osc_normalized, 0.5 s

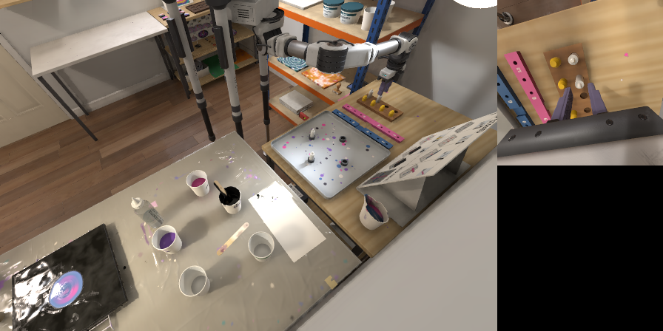R 766 155 79, -1 1 -100, 42 91 1, 30. Base. Camera 750 -942 774, -37 48 -79, 85 51 -9

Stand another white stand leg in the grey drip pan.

[0.000, -0.001, -0.229, 0.000, 0.000, 0.000, 0.46, 0.000, 0.000, 0.000]
